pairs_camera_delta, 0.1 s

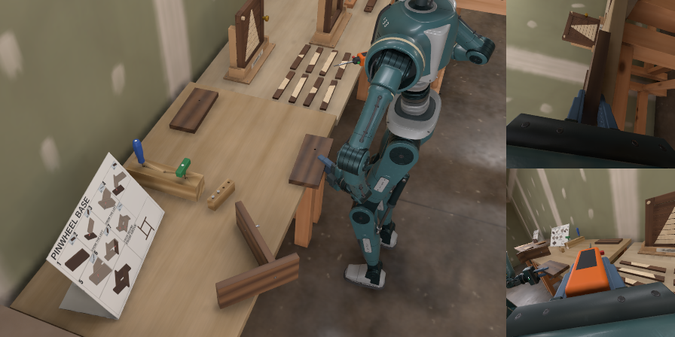R 470 -453 2221, -94 26 -23, -35 -66 67, 42. L 256 -28 2037, -60 -55 57, 3 70 71, 22. Base. Camera 2240, -2 -71 -71

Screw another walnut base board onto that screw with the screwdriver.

R: position x=+0 y=+0 z=-1 rotation rx=+0.1 ry=-0.1 rz=+0.1 grip=-10 | L: position x=+0 y=+1 z=+0 rotation rx=+0.0 ry=+0.3 rz=-0.3 grip=-21 | base forward=+0 left=+0 turn_left=+0.0
